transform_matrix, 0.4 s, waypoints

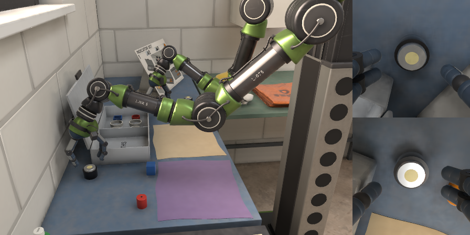R 485 -364 69, 0 0 -100, -87 -50 0, 65, tips 0 -42 145, 12 41 147, -12 41 147. L 730 136 70, 0 0 -100, 87 50 0, 65, tips 0 42 145, 12 -40 146, -12 -40 146. Base. Camera 502 1003 594, -7 -91 -41, -100 8 -1
right matrix: 0.496 -0.868 -0.002 0.485 -0.868 -0.496 0.002 -0.364 -0.003 0.000 -1.000 0.069; gripper: 0.065; thumb: 0.000 -0.042 0.145; index: 0.012 0.041 0.147; middle: -0.012 0.041 0.147
left matrix: -0.497 0.868 -0.003 0.730 0.868 0.497 0.000 0.136 0.001 -0.003 -1.000 0.070; gripper: 0.065; thumb: 0.000 0.042 0.145; index: 0.012 -0.040 0.146; middle: -0.012 -0.040 0.146
base: 0.000 0.000 0.000

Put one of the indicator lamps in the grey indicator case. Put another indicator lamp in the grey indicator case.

right matrix: 0.778 -0.629 -0.003 0.485 -0.629 -0.778 0.001 -0.363 -0.003 0.001 -1.000 0.052; gripper: 0.066
left matrix: -0.489 0.872 0.005 0.731 0.872 0.489 -0.001 0.137 -0.003 0.004 -1.000 0.043
